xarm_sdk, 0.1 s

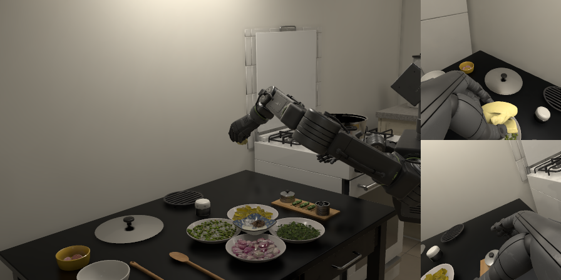R 435 -324 210, 63 66 -41, 72 -70 -1, 81, tips 13 -10 103, 18 89 104, 3 90 105, -11 90 102, -24 88 86. L 617 103 381, 34 -54 -77, -76 -64 11, 17, tips 12 -18 105, 12 -60 105, 5 -36 60, -8 -34 54, -18 -33 48. Base. Camera -12 1467 728, 47 -86 -23, -88 -47 -4
right.set_servo_cartesian([434.7, -324.4, 210.4, -179.1, -65.7, 45.0])
right.set_gripper_position(850)
right.move_thumb(12.5, -10.4, 103.3)
right.move_index(17.7, 89.0, 104.3)
right.move_middle(3.3, 89.6, 105.3)
right.move_ring(-10.5, 89.9, 102.2)
right.move_little(-23.7, 87.9, 85.8)
left.set_servo_cartesian([617.2, 103.3, 381.1, 171.9, -38.8, -45.1])
left.set_gripper_position(182)
left.move_thumb(12.4, -18.4, 104.6)
left.move_index(12.4, -60.0, 105.1)
left.move_middle(5.1, -36.5, 59.9)
left.move_ring(-8.5, -33.9, 53.6)
left.move_little(-18.0, -33.4, 48.4)
base.move(0.0, 0.0, 0.0)

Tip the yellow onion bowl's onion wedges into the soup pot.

right.set_servo_cartesian([434.5, -324.3, 216.8, -179.1, -65.6, 45.0])
left.set_servo_cartesian([617.2, 103.5, 387.5, 171.9, -38.7, -45.1])
left.set_gripper_position(141)
left.move_thumb(12.6, -20.2, 103.7)
left.move_index(12.6, -57.7, 104.6)
left.move_ring(-8.5, -33.9, 53.4)
left.move_little(-17.7, -33.5, 48.5)
base.move(-0.1, -0.2, 0.0)
